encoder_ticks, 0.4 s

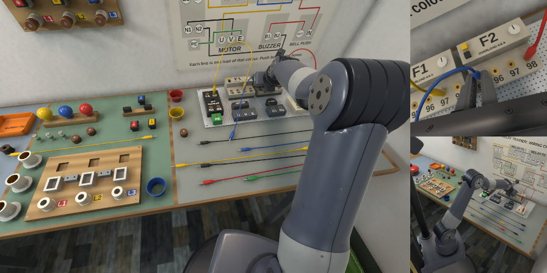R joints -14 41 70 9 29 -13, 703 180 60, 61 23 -75, 36 -93 0, 10. Torso joints 327. Base. Head 20 52. Camera 12 179 545, 58 21 -79, 34 -94 0
1887,2515,2840,2154,2375,1896,10,327,0,0,2048,2274,2640

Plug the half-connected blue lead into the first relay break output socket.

1888,2514,2839,2154,2379,1895,25,327,0,0,2048,2274,2640
